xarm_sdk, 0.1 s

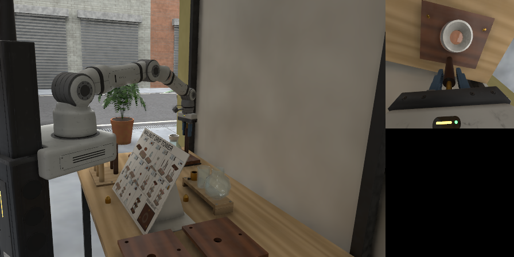R 803 55 869, 0 0 -100, 15 99 0, 31. Base. Camera -591 -984 1293, 79 57 -22, 59 -81 3
arm.set_servo_cartesian([802.6, 55.5, 868.5, -179.9, 0.1, 171.6])
arm.set_gripper_position(242)
base.move(0.0, 0.0, 0.0)

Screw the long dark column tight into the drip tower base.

arm.set_servo_cartesian([802.6, 55.5, 868.4, -179.9, 0.1, 171.8])
arm.set_gripper_position(146)
base.move(0.2, 0.0, 0.0)
